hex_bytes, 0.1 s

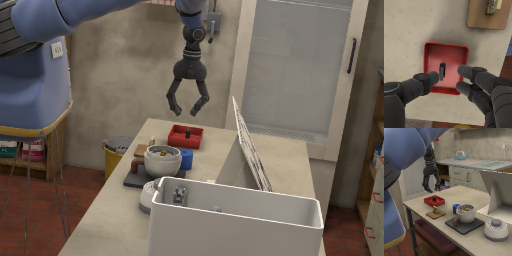R 48 593 2083, 1 100 0, -100 1 6, 28, tips 0 -26 175, 15 25 177, -15 25 177. Camera 1493, 3 30 95, 99 -11 0

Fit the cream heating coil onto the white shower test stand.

9048A28277F180981BE388008897DE80078D7E180078D7E1
